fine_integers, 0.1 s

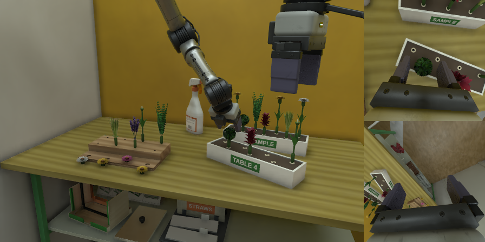R 605 57 387, 0 0 -100, 0 -100 0, 94. L 261 464 146, -6 62 -78, 99 11 1, 60. Base. Camera 753 -421 454, -60 74 -28, 78 63 1
60478,5707,38687,-31409,-4,-3,9400,26055,46399,14620,-17200,-19276,-6085,6005,0,0,0

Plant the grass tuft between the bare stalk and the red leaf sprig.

60479,5707,38660,-31411,0,-4,9400,24672,45045,18349,-17996,-19133,-5960,6005,2,-12,1
